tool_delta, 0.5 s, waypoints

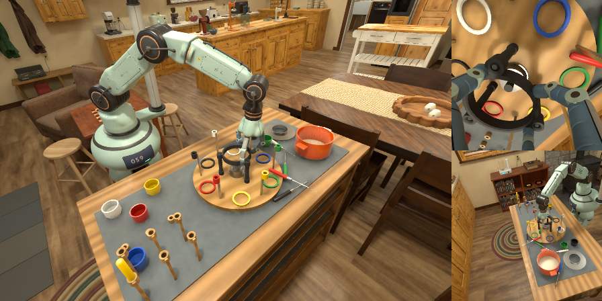R 58 506 653, -9 100 1, 58 6 -81, 84, tips 0 -62 146, 10 12 142, -61 39 146. Base. Camera 639, -4 61 79, 100 6 0

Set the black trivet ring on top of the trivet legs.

R499500500500500500505t500497500i503502500m497502500 B500500500
